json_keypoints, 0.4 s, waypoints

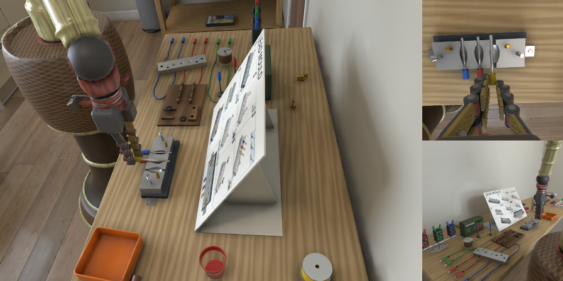R 420 -432 82, -1 1 -100, 12 -99 -1, 11. Camera 788 -916 672, -22 67 -71, 97 21 -10
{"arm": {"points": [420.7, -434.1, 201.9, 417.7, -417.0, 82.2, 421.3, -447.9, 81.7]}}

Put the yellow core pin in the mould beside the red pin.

{"arm": {"points": [421.4, -436.7, 193.9, 419.2, -426.4, 74.0, 421.5, -446.6, 73.9]}}
